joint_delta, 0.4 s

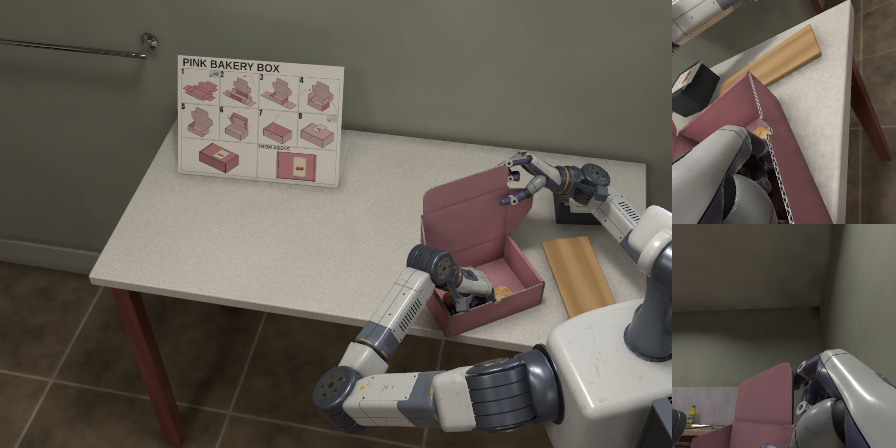R joints 47 12 -28 61 137 -65 -58, 619 12 233, -22 96 -20, 42 27 86, 33, tips 15 14 125, 15 81 126, 6 44 74, -10 40 66, -21 39 60. L joints 39 41 -47 108 74 -73 -31, 472 110 18, 0 2 -100, -19 98 2, 29, tips 15 -16 124, 15 -76 125, 6 -43 74, -10 -40 66, -22 -39 60. Torso joints 646. Camera -640 586 1540, 69 -12 -72, -22 -97 -5

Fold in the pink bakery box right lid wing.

R540490500450478429421501t500499500i500501500m500500500r500500499l500500500 L500496491492491496501505t500500500i500491501m499500500r499500500l501500500
